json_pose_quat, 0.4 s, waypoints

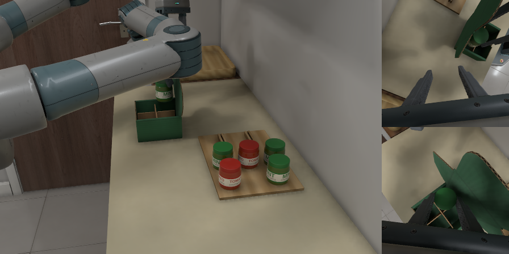R 623 186 989, 37 17 -91, 43 -90 0, 54. L 742 318 1055, -8 -24 -97, -96 -25 14, 66. Base. Camera 144 -929 1455, 41 78 -47, 88 -47 -2
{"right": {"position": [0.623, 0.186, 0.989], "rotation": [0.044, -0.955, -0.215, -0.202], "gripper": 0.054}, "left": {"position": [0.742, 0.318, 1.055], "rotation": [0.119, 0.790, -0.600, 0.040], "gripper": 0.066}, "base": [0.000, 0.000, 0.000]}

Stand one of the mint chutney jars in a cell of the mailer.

{"right": {"position": [0.627, 0.184, 0.952], "rotation": [0.045, -0.954, -0.215, -0.202], "gripper": 0.044}, "left": {"position": [0.743, 0.319, 1.054], "rotation": [0.118, 0.791, -0.599, 0.040]}, "base": [0.000, 0.000, -0.001]}
